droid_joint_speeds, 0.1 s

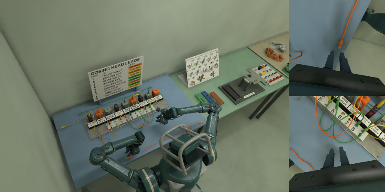R joints 108 49 -98 124 -100 67 21, 452 -115 120, 43 25 -87, 79 -57 23, 18. L joints 108 40 -106 131 -84 101 -1, 320 205 64, 1 40 -92, -100 -2 -2, 18. Torso joints 308. Base. Camera -211 456 1451, 53 -34 -77, -47 -88 7

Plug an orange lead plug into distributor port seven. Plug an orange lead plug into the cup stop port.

[0.10, 0.53, -0.01, 0.11, 0.41, 0.44, -0.94, 0.84, -0.06, -0.08, -0.04, 0.05, -0.02, -0.01, 0.11, 0.84, 0.000, 0.000, 0.000, 0.00]
